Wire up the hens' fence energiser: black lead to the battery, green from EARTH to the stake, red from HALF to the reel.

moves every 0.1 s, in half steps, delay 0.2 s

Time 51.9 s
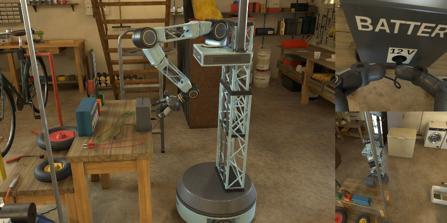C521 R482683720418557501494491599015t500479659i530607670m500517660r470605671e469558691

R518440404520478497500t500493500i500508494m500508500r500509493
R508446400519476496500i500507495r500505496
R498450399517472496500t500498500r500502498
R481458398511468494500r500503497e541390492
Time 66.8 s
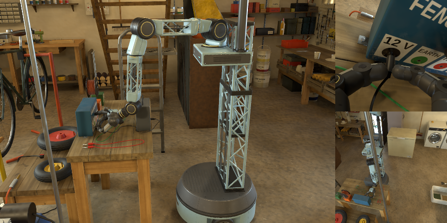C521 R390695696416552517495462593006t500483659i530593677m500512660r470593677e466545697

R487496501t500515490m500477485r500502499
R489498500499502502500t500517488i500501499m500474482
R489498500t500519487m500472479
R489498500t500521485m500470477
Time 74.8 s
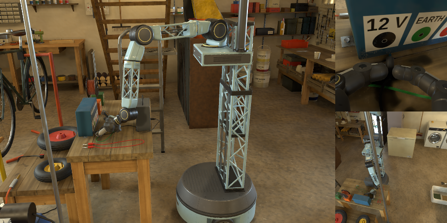C521 R389704698424556534531485594006t500483659i530615665m500512660r470619662e462555702

R500500500497498503500t500523484i500492505
R504494501499496502500i500492505r500492506
R506484500501494503500i500492505r500492506
R510478502504488501500i500493504m500467475r500492505
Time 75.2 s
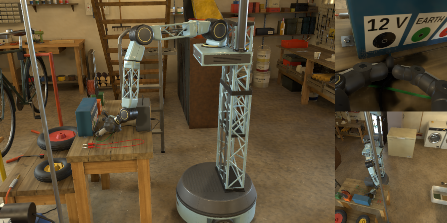C521 R389704698424556534531484594006t500483660i530605671m500512661r470617664e463555702

R511474500508482501500t500522485i500495502m500469477r500492505
R509474499513476501500t500518488i500495502m500473482r500492505
R506476496515474501500t500515490i500494503m500478486r500492505
R504478495515472499500t500513491i500494502m500481488r500493504
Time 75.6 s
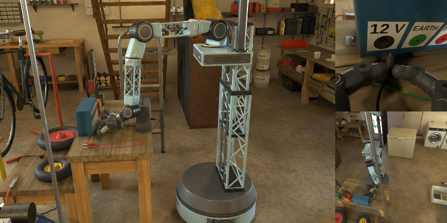C521 R391700698421554529521479596006t500483660i530597676m500512661r470606671e463551701

R503484499515476499500t500515490i500497501m500478486r500497501
R500488500511482500500t500517489m500475483
R500492500506490500500t500519487i500502499m500472480r500500499
R501496498m500473481r500497501
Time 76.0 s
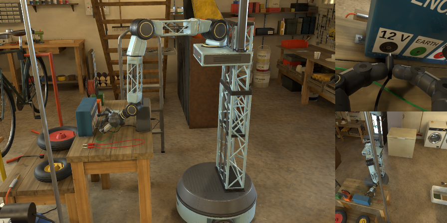C521 R392695697416551520503469595006t500483660i530591678m500512661r470599675e465546698

Rt500515490i500498501m500477485r500494503
Rt500512492i500498501m500482489r500493503
Ri500499500r500496502
R498500499i500502499r500499500
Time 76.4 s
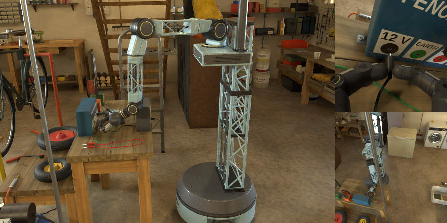C521 R392695696416551518501467595006t500483660i530591678m500512661r470595676e465545698

R496500499502500501500
R494500500
R492500499502502501500
R492500499i500502499r500502499
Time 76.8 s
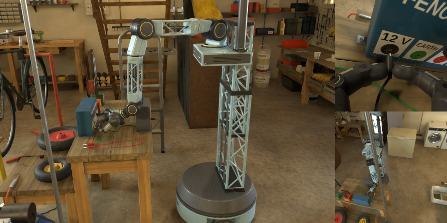C521 R391695696416551518501467594006t500483660i530592677m500512661r470593677e465546698

R492500499
R489498500
R489498500
R489500500
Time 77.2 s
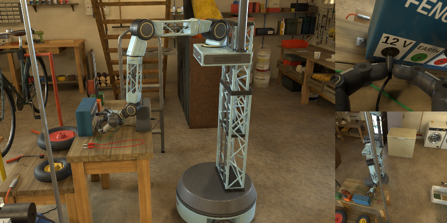C521 R390695696416550520502466594006t500483660i530594676m500512661r470594676e465546697

R485500499t500514491m500479487
R500500500t500516490m500476484
Rt500518488m500473481
hold
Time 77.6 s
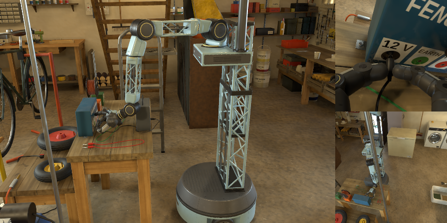C521 R388695696416550520502466594006t500483659i530594676m500512661r470594676e465547698

Rt500518488
hold
hold
Rm500474482
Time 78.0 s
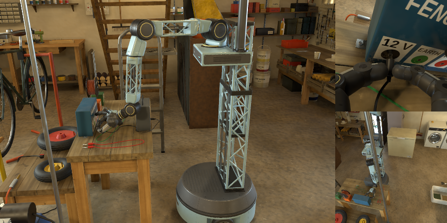C521 R389695696416550520502466594005t500483660i530594676m500512661r470594676e465547698

R500496500501498498500t500514491i500496502m500479486r500496502
R500496500501496496500t500512492i500497501m500482489r500497501
R502494501501494496500i500499501r500499501
R502496501501494496500i500501500r500501499
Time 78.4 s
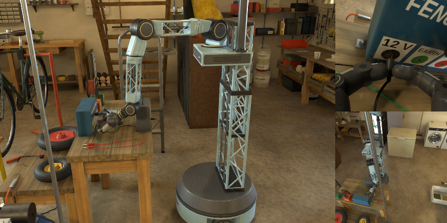C521 R389695696416551519500466594005t500483660i530593677m500512661r470593677e465546698

Rt500513492i500502499m500481488r500502499
Rt500515490m500478485
Rt500517489m500475483
Rt500519487i500501500m500472480r500501500
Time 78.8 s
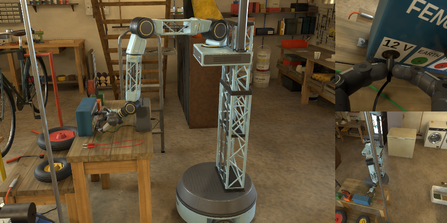C521 R389694696417552517497465594005t500483660i530593677m500512661r470593677e465544698

Rt500522485m500469476
R497500501t500523483m500467474
hold
R496500500m500468475
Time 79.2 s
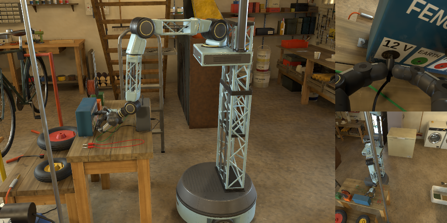C521 R389694696417552517497465594005t500483660i530594676m500511661r470594676e465544698

R494500500
R491500501
R491498501
R491498501
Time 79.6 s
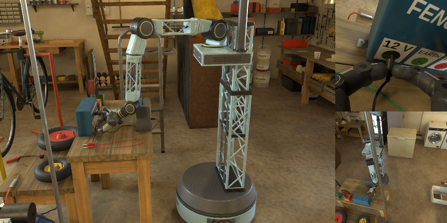C521 R389694696416552517498465594005t500483660i530595676m500511661r470594677e465545698

R489498500
hold
R499500502500500500500
R499498502500498500500
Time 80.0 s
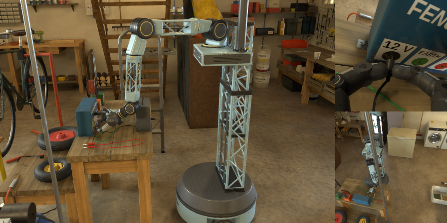C521 R388694695416552518499465594005t500483660i530596676m500511661r470594677e465545698

hold
hold
hold
hold
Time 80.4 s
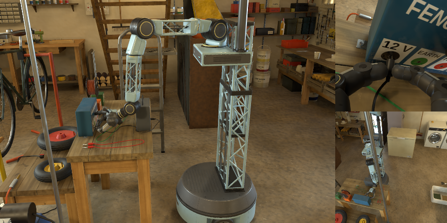C521 R388694696416552518499465594005t500483660i530595676m500511661r470594677e465545698

R504500501497500497500
R510502502494504493500
R512508507493510491500t500522484i500499500m500470478
R512512513491514490500t500519486i500496501m500474482r500496501
R507516522489516489500t500516489i500494502m500479487r500494502
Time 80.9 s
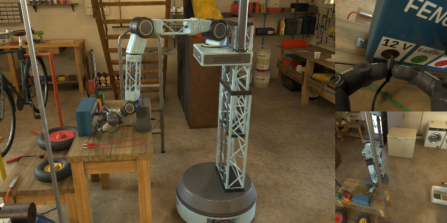C521 R390694696418554518500468595005t500483660i530595676m500511661r470594677e464544699

R500516528489516489500t500514491m500482489r500496502
R498518527490514492500t500516489i500500501m500479486r500501500
R498518523492512493500t500518488i500503499m500476484r500503499
R500520517494510493500m500477484
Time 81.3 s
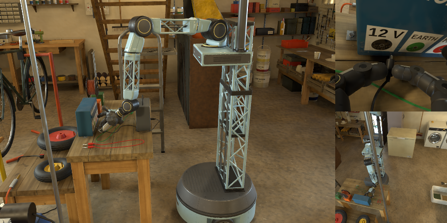C521 R391698701424561523509474596005t500483660i530589678m500511661r470590678e462543704

R499518513t500514490i500499500m500482488r500499500
R500514504498502499500t500513491i500499500m500484490r500500499
R500510500i500501500r500501499
Ri500502499r500503499
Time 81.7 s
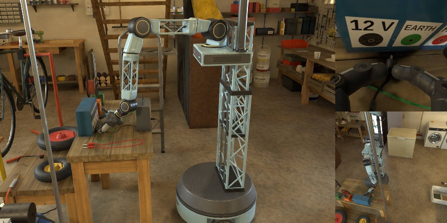C521 R391702704428564525514477596005t500483660i530591678m500511661r470591678e460545707

Rt500514491i500503499m500482489
Rt500516489m500479486
Rt500518488m500476484r500501500
Rt500515490m500480487
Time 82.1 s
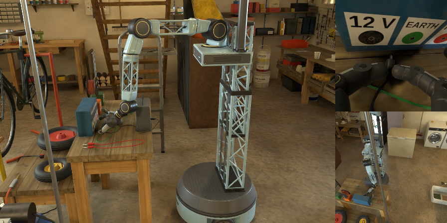C521 R391703704428564525514478596005t500483660i530593677m500511661r470594676e460546707

Rt500505497m500493496
Rt500499500i500499500m500500501r500499500
Rm500501500
Rt500499500
Rt500498500m500502500
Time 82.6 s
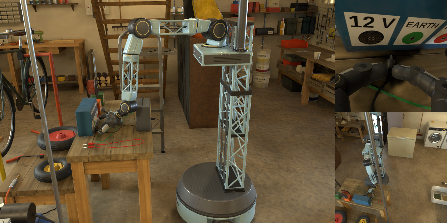C521 R391703704428564525514478597006t500483660i530594677m500511661r470595676e460546708

Rt500496500m500504500
Rt500494499i500511495m500507499r500507497
Ri500517491m500508499r500520489
Rt500497498i500517491
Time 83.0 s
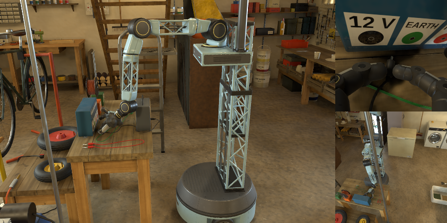C521 R391703704428564525514478597009t500481660i530593677m500513661r470594676e460546708

Rt500499499i500516489m500503500r500517489
Rt500500499i500514490r500513490
Ri500512491r500510492
R504498500499504502500t500497500m500504500
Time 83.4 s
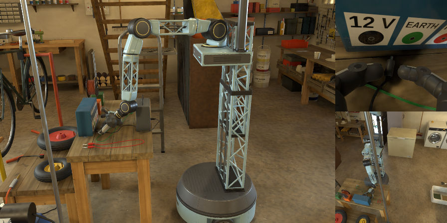C521 R391703704428564525514478597021t500477658i530612667m500521660r470614665e460546708

R507494498498506506500t500493500i500503497m500508500r500503497
R512490496496510509500t500491500i500501499m500509500
R514488497495514513500i500501499r500501499
R516488498495516513500i500504496
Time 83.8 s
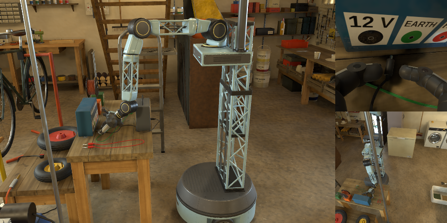C521 R391702704427563526516479596027t500474658i530624658m500524660r470623658e460546707

R516488498495514513500i500503497
R513490499496512511500i500503497
R509492499497510507500
R504496500i500504496
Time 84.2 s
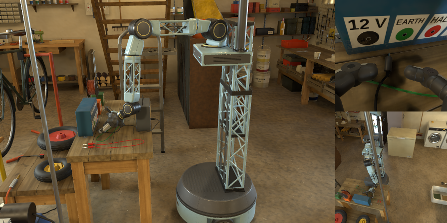C521 R394700703425558531528484595039t500468658i530622659m500530660r470624657e461547705

hold
hold
hold
R498500499t500504500i500503498m500496500
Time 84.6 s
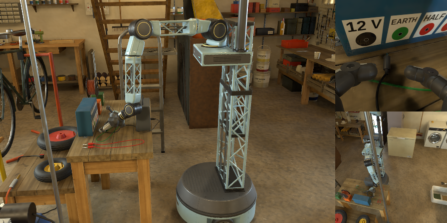C521 R395699703424556534532487594040t500467658i530622659m500530660r470624657e462548704

R496504500499500502500t500506500m500495500
R493506502m500495500
R493506502t500504500m500495500
R491504501502498501500m500495500
R493504502t500503500m500495500
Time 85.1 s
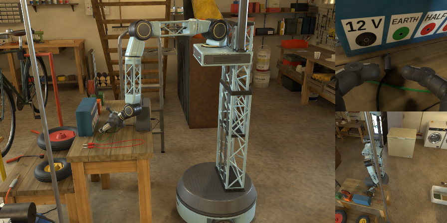C521 R394700703424555534532487594030t500472658i530624657m500525660r470624657e462549704

R494506500t500503500
R493506502t500504500
R493506502t500501499m500497499
R491504501t500505497i500495504m500491495r500496504
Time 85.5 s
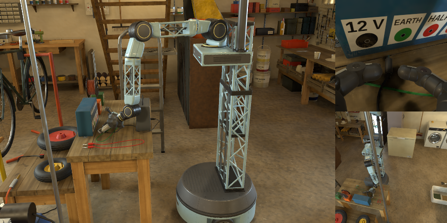C521 R393701703423555534532486594022t500475658i530625657m500520660r470624657e462550704

R494506500t500502500i500501500m500501500r500501500
R497508501i500501499m500503501
R500510500r500501499
R500508500
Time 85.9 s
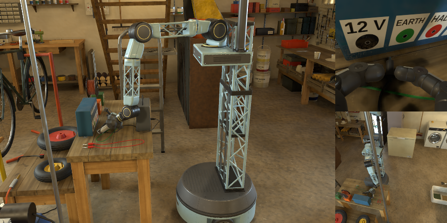C521 R391702703423555534532486594015t500478657i530623658m500517658r470624657e461552704

R500510500r500502498
R500510500
R500510500r500502498
R500498500r500502498
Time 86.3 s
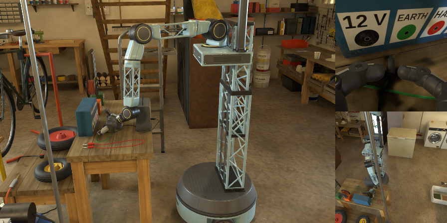C521 R391704703424555534532486594019t500478658i530624657m500520660r470623659e461554704

Rr500502498
hold
Rr500504496
R500500500r500503497
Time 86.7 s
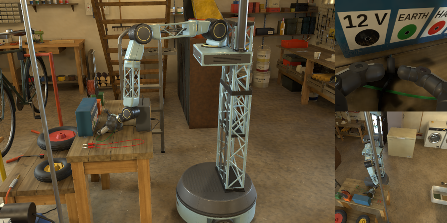C521 R391704703424555534531486594019t500478658i530625657m500520660r470623659e461554704

Rr500504496
hold
R502502501
R502504501r500504496
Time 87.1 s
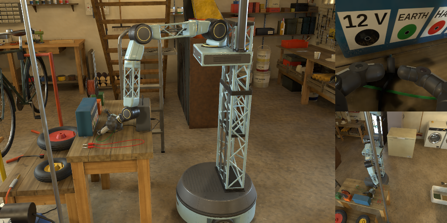C521 R391704703424555534531486594019t500478658i530625657m500520660r470623659e461554704

Rr500504495
hold
Rr500505495
Rr500505494
Rt500503500m500498501r500503497
Rt500505500m500495500r500501499
Rm500495500
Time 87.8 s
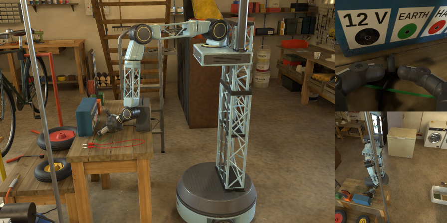C521 R391704703424555534531486594019t500478658i530625657m500520660r470624658e461554704

Rt500504500m500495500
Rt500504500m500495500
Rm500495500
Rt500504500m500499500
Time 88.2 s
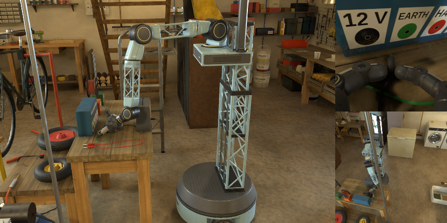C521 R391704703424555534531486594010t500482658i530625657m500515660r470623658e461554704

Rt500503497i500498502m500493496r500500499
Rt500504497i500496504m500492496r500499501
Rt500504497i500495505m500491496r500498502
Rt500505497i500493505m500490495r500497502
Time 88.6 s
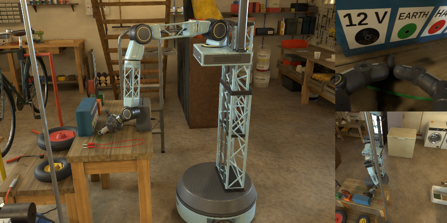C521 R392704703424555534531485594006t500484659i530624657m500514661r470623658e461554704

Rt500506497i500497503r500497503
Rt500506496i500498502m500489494
Rt500507496i500496503m500488494r500494505
R502496501499498502500i500498501m500488493r500495504
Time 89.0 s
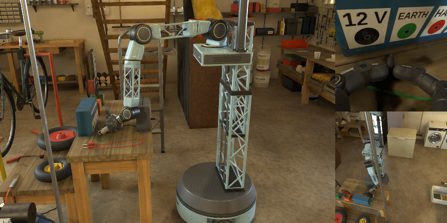C521 R392704703424555534531485594006t500484659i530617663m500513661r470622659e461554704

R504490501499494502500
R506482500504490501500t500508495i500505496m500486492r500495504
R510478497506488500500t500509495m500485492r500495504
R508478490509486499500t500509494i500504497m500485491r500494504
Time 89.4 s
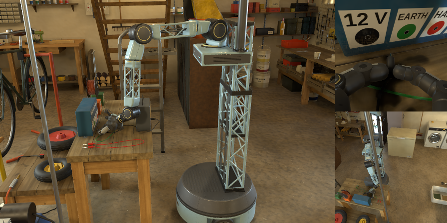C521 R392703703423555533530485594006t500484659i530611668m500513661r470619662e462553704

R503480486511482500500t500510494i500501499m500484491r500494504
R496482483513480499500i500499501m500483490r500493505
R496484481515478499500t500511493i500498501r500492505
R495486479513480499500m500482489r500492505
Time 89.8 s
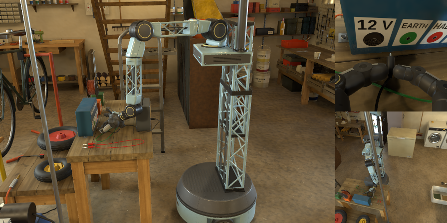C521 R393699701420553528520479596006t500484659i530612667m500513661r470612667e463549702

R496488481511482500500t500512493m500481489r500496502
R496490488509486499500m500480488r500497501
R498494493506492500500t500513492m500480487r500497501
Rt500512492i500505497r500496502
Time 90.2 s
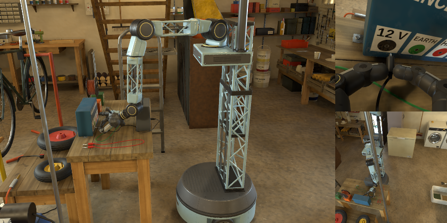C521 R392696697417551521505470595006t500484659i530605672m500513661r470604672e465547698

R501498498500498500500t500510494i500504497m500483490r500494503
Ri500503498
Rr500496502
hold
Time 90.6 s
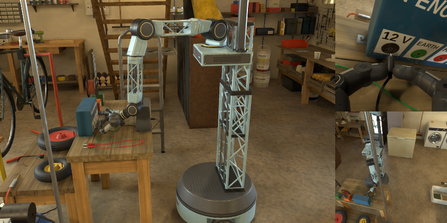C521 R392695696416551519502467594006t500484659i530606671m500513661r470599674e465546697

R498500499
R494498498502500501500
R492496499
R492494499503500499500
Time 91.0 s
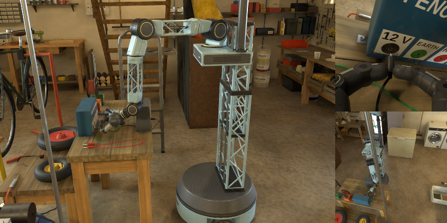C521 R392695696416551519501467594006t500484659i530605672m500513661r470596676e465546697

R492496499
R494498500
R496502500
R497504503
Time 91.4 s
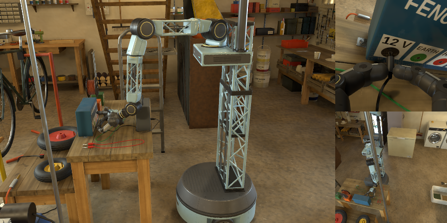C521 R390694696416551520501466594006t500484659i530605672m500513661r470595676e465545697

R497504503
R496502500
R494500500
Rt500511493m500483489r500499500
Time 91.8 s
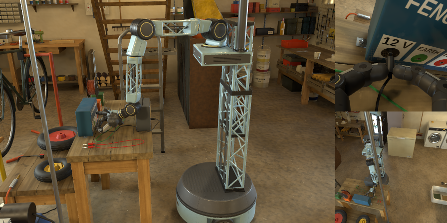C521 R389695696416551520501466594006t500484659i530605672m500513661r470595676e465546698

Rt500513492m500480487
R500500500t500516490m500476484
hold
hold
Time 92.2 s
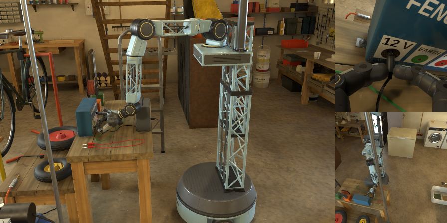C521 R389695696416551520501466594006t500484659i530605672m500513661r470594676e465546698

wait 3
Rt500513492i500501499m500480487r500497501
R496498500t500510493m500483490
R494498500i500502498r500499501
R492498499t500511493m500482489r500501500
R489500500t500513491i500506496m500479486r500502499
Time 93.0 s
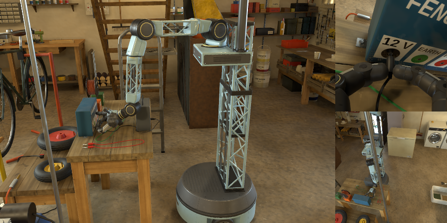C521 R389695696416551520501466594006t500484659i530603674m500513661r470592677e465546698

R487500499t500515490m500476484
R487500499t500517488m500473481
R485498499t500519487m500470479
R483498500t500521485m500468476
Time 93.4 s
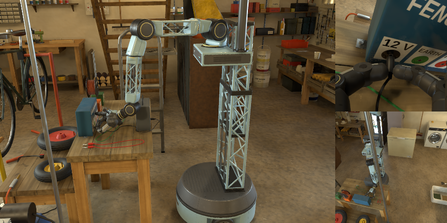C521 R388695696416551520501466594006t500484659i530602674m500513661r470594676e465547698

R483498500
R480498501
hold
hold
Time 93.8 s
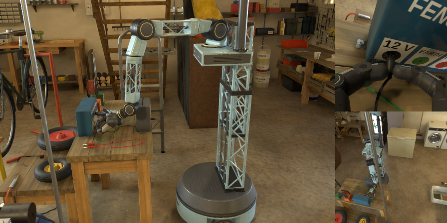C521 R388695695416551520501466594006t500484659i530602674m500513660r470594676e465547698

hold
hold
R496500500
R499500502t500516489i500503499m500475483
